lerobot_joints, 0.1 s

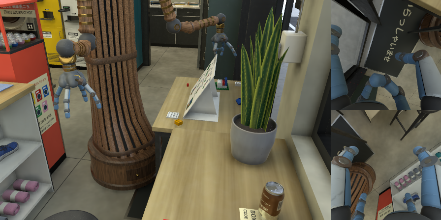R joints 21 -4 16 109 5 -99 99, 444 -499 899, 12 0 -99, -70 -71 -8, 195, tips 0 -110 179, 109 0 179, 0 109 179, -109 0 179. L joints 84 16 -6 83 5 -98 29, 206 807 883, 6 -1 -100, 28 -96 2, 80, tips 0 50 179, 140 0 161, 0 -50 179, 26 0 113. Torso joints 585. Base. Camera 1656 -921 1487, -70 56 -45, 63 78 0
{"right_j1.pos": 21.1, "right_j2.pos": -4.2, "right_j3.pos": 16.1, "right_j4.pos": 108.9, "right_j5.pos": 5.3, "right_j6.pos": -99.4, "right_j7.pos": 98.7, "right_grip.pos": 100, "right_thumb_x.pos": 0.0, "right_thumb_y.pos": -109.6, "right_thumb_z.pos": 178.9, "right_index_x.pos": 109.4, "right_index_y.pos": 0.0, "right_index_z.pos": 179.0, "right_middle_x.pos": 0.0, "right_middle_y.pos": 109.4, "right_middle_z.pos": 179.0, "right_ring_x.pos": -109.4, "right_ring_y.pos": 0.0, "right_ring_z.pos": 179.0, "left_j1.pos": 83.8, "left_j2.pos": 15.8, "left_j3.pos": -5.9, "left_j4.pos": 83.2, "left_j5.pos": 5.2, "left_j6.pos": -98.5, "left_j7.pos": 28.8, "left_grip.pos": 41, "left_thumb_x.pos": 0.0, "left_thumb_y.pos": 49.5, "left_thumb_z.pos": 179.1, "left_index_x.pos": 140.3, "left_index_y.pos": 0.0, "left_index_z.pos": 160.5, "left_middle_x.pos": 0.2, "left_middle_y.pos": -49.8, "left_middle_z.pos": 178.9, "left_ring_x.pos": 25.6, "left_ring_y.pos": 0.0, "left_ring_z.pos": 113.4, "t1.pos": 584.7, "forward.pos": 0.0, "left.pos": 0.0, "turn_left.pos": 0.0}

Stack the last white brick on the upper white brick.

{"right_j1.pos": 21.1, "right_j2.pos": -4.2, "right_j3.pos": 16.1, "right_j4.pos": 109.0, "right_j5.pos": 5.3, "right_j6.pos": -99.4, "right_j7.pos": 98.7, "right_grip.pos": 100, "right_thumb_x.pos": 0.0, "right_thumb_y.pos": -109.6, "right_thumb_z.pos": 178.9, "right_index_x.pos": 109.4, "right_index_y.pos": 0.0, "right_index_z.pos": 179.0, "right_middle_x.pos": 0.0, "right_middle_y.pos": 109.4, "right_middle_z.pos": 179.0, "right_ring_x.pos": -109.4, "right_ring_y.pos": 0.0, "right_ring_z.pos": 179.0, "left_j1.pos": 82.1, "left_j2.pos": 11.0, "left_j3.pos": -7.2, "left_j4.pos": 89.8, "left_j5.pos": 5.0, "left_j6.pos": -100.5, "left_j7.pos": 25.0, "left_grip.pos": 41, "left_thumb_x.pos": 0.0, "left_thumb_y.pos": 49.6, "left_thumb_z.pos": 179.0, "left_index_x.pos": 140.6, "left_index_y.pos": 0.0, "left_index_z.pos": 160.6, "left_middle_x.pos": 0.3, "left_middle_y.pos": -49.7, "left_middle_z.pos": 179.0, "left_ring_x.pos": 25.6, "left_ring_y.pos": 0.0, "left_ring_z.pos": 113.3, "t1.pos": 584.7, "forward.pos": 0.1, "left.pos": -0.1, "turn_left.pos": 0.0}
